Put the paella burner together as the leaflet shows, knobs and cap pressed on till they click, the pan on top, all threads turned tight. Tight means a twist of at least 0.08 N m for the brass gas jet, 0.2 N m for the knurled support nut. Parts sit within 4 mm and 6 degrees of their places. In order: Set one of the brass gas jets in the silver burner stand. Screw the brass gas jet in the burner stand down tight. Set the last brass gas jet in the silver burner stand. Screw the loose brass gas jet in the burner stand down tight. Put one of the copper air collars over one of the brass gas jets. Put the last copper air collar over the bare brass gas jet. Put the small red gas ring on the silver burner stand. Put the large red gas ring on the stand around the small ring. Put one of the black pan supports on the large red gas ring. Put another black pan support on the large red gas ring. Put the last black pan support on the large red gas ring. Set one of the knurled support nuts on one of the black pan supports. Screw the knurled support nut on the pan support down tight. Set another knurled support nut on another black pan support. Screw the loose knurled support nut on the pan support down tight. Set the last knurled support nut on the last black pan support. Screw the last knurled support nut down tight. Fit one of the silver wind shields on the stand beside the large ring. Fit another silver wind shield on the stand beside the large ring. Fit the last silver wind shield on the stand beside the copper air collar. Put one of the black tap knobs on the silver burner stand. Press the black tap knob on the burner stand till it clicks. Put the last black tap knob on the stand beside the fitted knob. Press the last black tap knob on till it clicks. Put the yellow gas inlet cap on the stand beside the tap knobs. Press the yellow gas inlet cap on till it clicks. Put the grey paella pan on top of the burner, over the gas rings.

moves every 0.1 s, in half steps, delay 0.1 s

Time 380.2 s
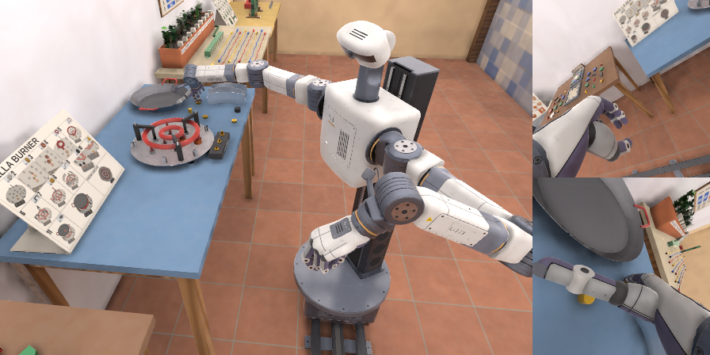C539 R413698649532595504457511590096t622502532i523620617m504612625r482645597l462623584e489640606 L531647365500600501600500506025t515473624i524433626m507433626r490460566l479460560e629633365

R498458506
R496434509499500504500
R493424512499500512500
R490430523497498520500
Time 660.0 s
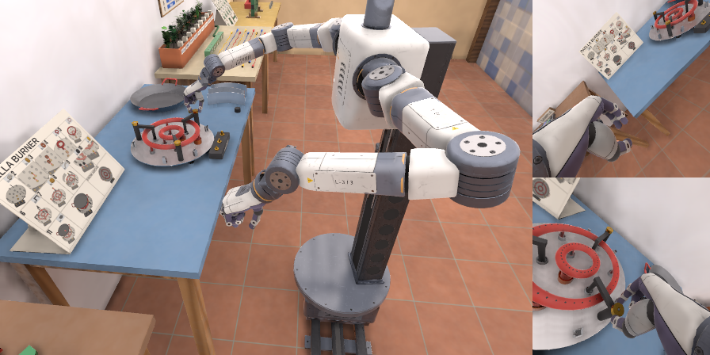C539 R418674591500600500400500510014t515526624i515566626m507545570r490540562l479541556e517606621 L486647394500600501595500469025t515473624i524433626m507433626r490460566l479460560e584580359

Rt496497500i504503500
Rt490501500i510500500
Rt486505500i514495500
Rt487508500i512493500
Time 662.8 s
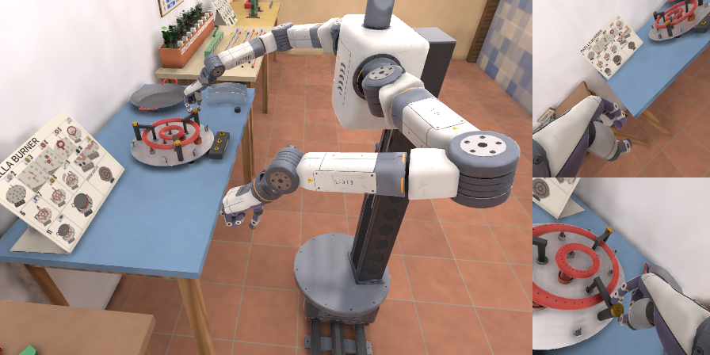C539 R418674591500600500400500510001t502535625i528558625m507545570r490540562l479541556e517606621 L486647394500600501595500469025t515473624i524433626m507433626r490460566l479460560e584580359

Rt509505499i496494498
Rt509505499i495494498
Rt510505498i494494497
Rt511505498i494495497
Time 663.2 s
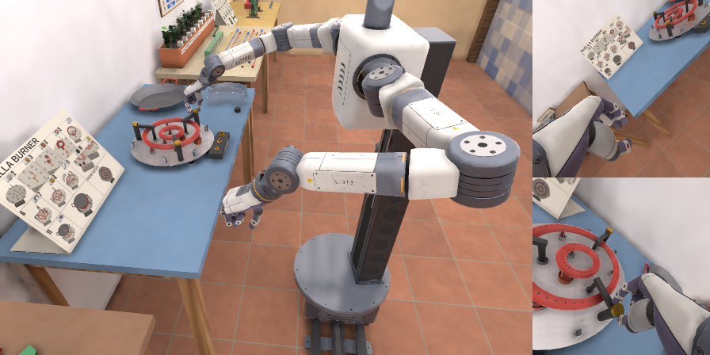C539 R418674591500600500400500510004t503533624i525559626m507545570r490540562l479541556e517606621 L486647394500600501595500469025t515473624i524433626m507433626r490460566l479460560e584580359

Rt512506498i494494497
Rt512507498i494493497
Rt512508498
Ri497492498
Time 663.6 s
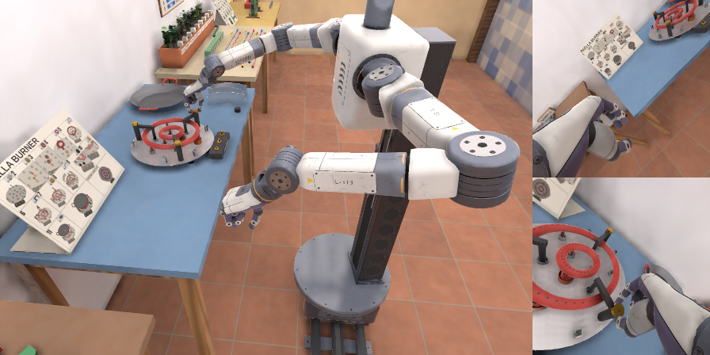C539 R418674591500600500400500510009t509530624i518563625m507545570r490540562l479541556e517606621 L486647394500600501595500469025t515473624i524433626m507433626r490460566l479460560e584580359

Rt507507498i499494498
Rt505500499i499500499
Rt504495500i499505500
hold
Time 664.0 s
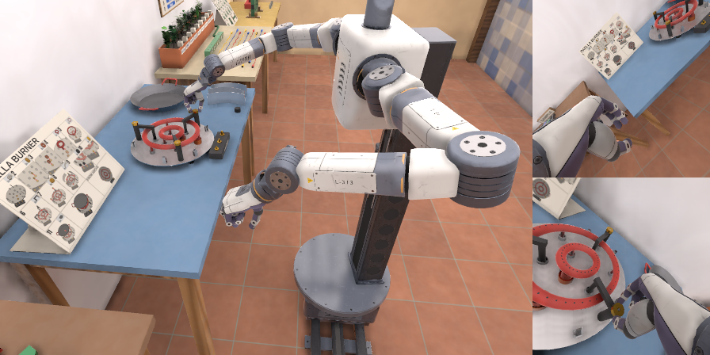C539 R418674591500600500400500510014t514526624i516566625m507545570r490540562l479541556e517606621 L486647394500600501595500469025t515473624i524433626m507433626r490460566l479460560e584580359

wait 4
Rm500500501r500500501
Rm499500502r500500502l500500502
hold
R500494500t500495501i499506500m500500502r500500502
R500480500r500500502l500499501
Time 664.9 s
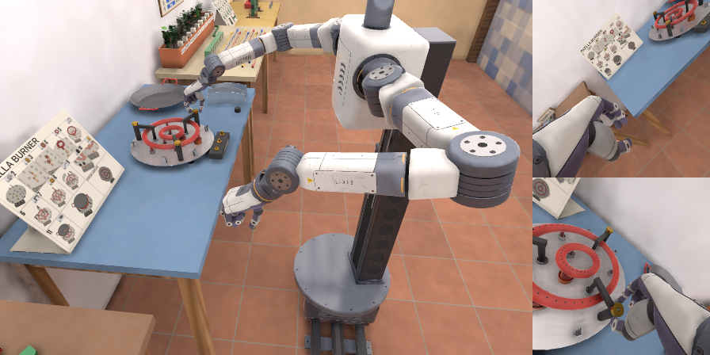C539 R418674591500600500400500510019t515524624i515570626m506545572r490540564l479541558e517606621 L486647394500600501595500469025t515473624i524433626m507433626r490460566l479460560e584580359

R500470500t500496500m500499501e502482507
Rm500499501
Rl500499501
Rm500499501
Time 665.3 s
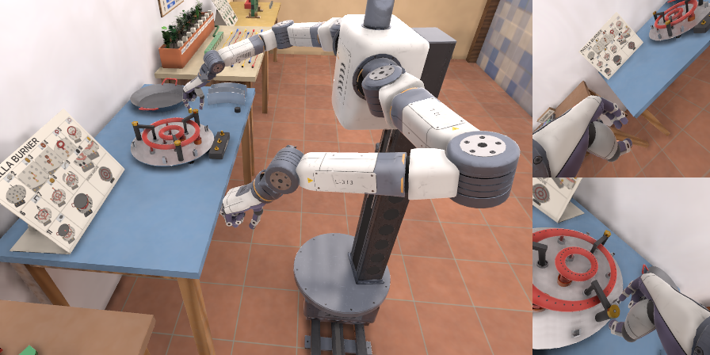C539 R418670591500600500400500510024t515520624i515574626m506544573r490540566l478540559e517603622 L486647394500600501595500469025t515473624i524433626m507433626r490460566l479460560e584580359

hold
hold
Rt500497501i501503501m500500503
Rt500489502i501513502m499502518
Rt500478501i504522501m498521540
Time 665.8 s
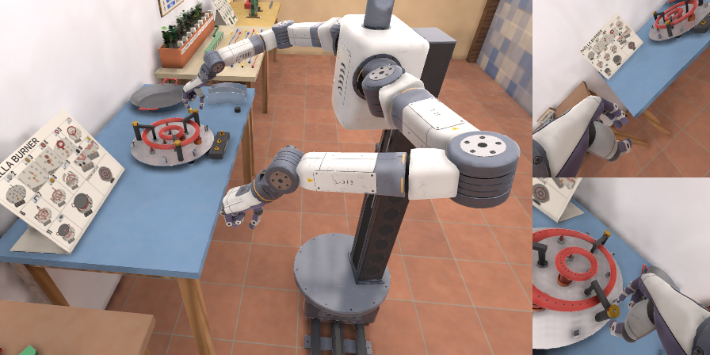C539 R418670591500600500400500510036t515513626i516583627m506543586r490540566l478539560e517604622 L486647394500600501595500469025t515473624i524433626m507433626r490460566l479460560e584580359

R500500500t500474499i507525498m499544546
Rt501479497i506518497m499554531
Ri505509497m502544510
hold
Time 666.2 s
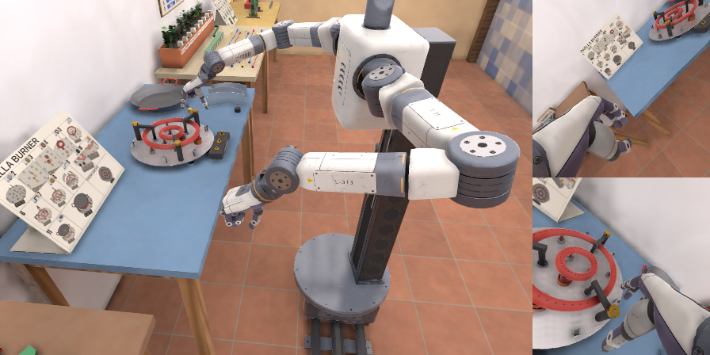C539 R418670591500600500400500510096t515489624i522603625m505597626r490540566l478539560e517604622 L486647394500600501595500469025t515473624i524433626m507433626r490460566l479460560e584580359

Rm502510499
Rt500503501i501499500m500496500
Rt500511501i500491499m500487500
R500500500500502500500i500492499
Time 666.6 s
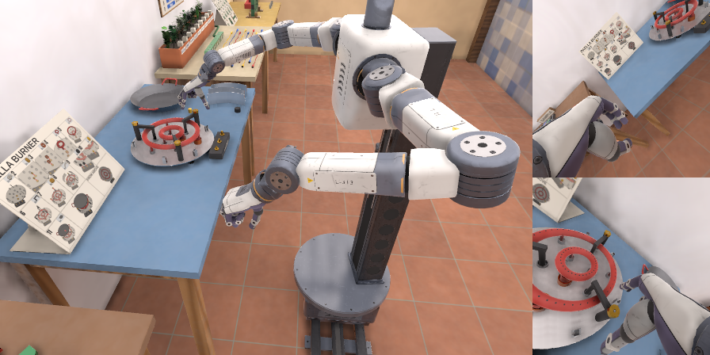C539 R418670591500600500400500510092t515492624i523598627m506599625r490540566l478539560e517604622 L486647394500600501595500469025t515473624i524433626m507433626r490460566l479460560e584580359

Rt500512500i500494498m500488500
R500500500500502500500t499511500i501491500m500488501
R500502500500502500500t500513500i500487500m500488500
R500502500500504500500t500513500i500487500m500488500
